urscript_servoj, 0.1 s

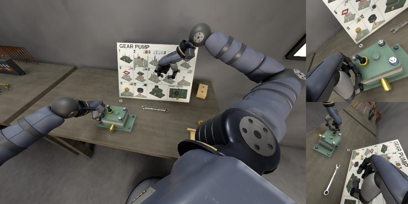R joints 108 100 -89 120 102 -71 -8, 400 -398 1098, 0 0 -100, 87 50 0, 9, tips 18 30 106, 17 64 108, 6 43 74, -10 40 66, -21 39 60. L joints 78 19 -87 97 56 -61 40, 531 -70 946, 0 0 -100, -72 69 0, 2, tips 19 -34 107, 18 -58 108, 7 -45 62, -10 -43 56, -22 -42 50. Torso joints 708. Base. Head -42 48. Camera 108 -52 1418, 50 -45 -74, -67 -74 0
servoj([1.8771, 1.7395, -1.5497, 2.0974, 1.7860, -1.2360, -0.1468]) # right
rq_move(232) # right
set_thumb([0.018, 0.030, 0.106]) # right
set_index([0.017, 0.064, 0.108]) # right
set_middle([0.006, 0.043, 0.074]) # right
set_ring([-0.010, 0.040, 0.066]) # right
set_little([-0.021, 0.039, 0.060]) # right
servoj([1.3667, 0.3232, -1.5242, 1.6875, 0.9790, -1.0560, 0.6971]) # left
rq_move(249) # left
set_thumb([0.019, -0.034, 0.107]) # left
set_index([0.018, -0.058, 0.108]) # left
set_middle([0.007, -0.045, 0.062]) # left
set_ring([-0.010, -0.043, 0.056]) # left
set_little([-0.022, -0.042, 0.050]) # left
set_torso([0.708])
set_base([0.000, 0.000, 0.0000])
set_head([-0.7320, 0.8379])

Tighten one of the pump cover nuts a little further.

servoj([1.8773, 1.7375, -1.5496, 2.0937, 1.7871, -1.2369, -0.1481]) # right
set_thumb([0.017, 0.029, 0.106]) # right
set_index([0.018, 0.065, 0.108]) # right
servoj([1.3733, 0.3316, -1.5306, 1.6575, 1.0679, -0.9923, 0.5377]) # left
rq_move(255) # left
set_thumb([0.020, -0.057, 0.091]) # left
set_index([0.023, -0.035, 0.091]) # left
set_base([0.000, 0.000, 0.0001])
